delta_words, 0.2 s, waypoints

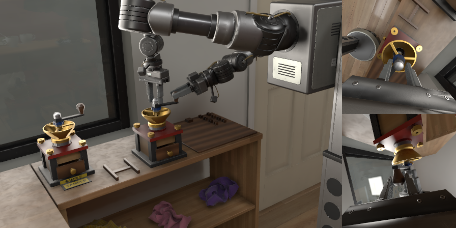R -8 442 1416, -92 34 -18, 20 0 -98, 30. L -81 445 1368, 0 100 1, -78 -1 62, 35. Base. Camera 674, -2 35 94, 100 5 0

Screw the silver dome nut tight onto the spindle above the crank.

R right 0 tipaway 0 L right 1 up 1 ccw 27 B500500500
